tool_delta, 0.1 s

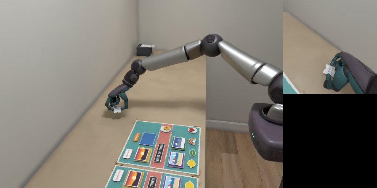R -128 616 1056, 3 96 -28, -100 1 -6, 18, tips 17 24 107, 17 68 108, 7 45 63, -10 43 56, -22 41 51. Base. Camera 1439, -1 45 90, 100 2 0

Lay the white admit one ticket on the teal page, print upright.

R524456514518507445485t500506498i501492497m500500500r500500501l500500500 B500500500
